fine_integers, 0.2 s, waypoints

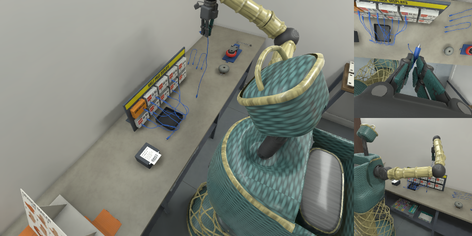R 531 -605 1372, 5 -2 -100, -24 -97 0, 11. Base. Camera 147 337 1912, 33 -49 -81, -86 -51 -4
53075,-60545,137197,31059,-3818,833,1057,0,0,0

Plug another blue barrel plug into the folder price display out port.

53086,-60649,137162,31066,-3819,829,0,-3,-1,-4
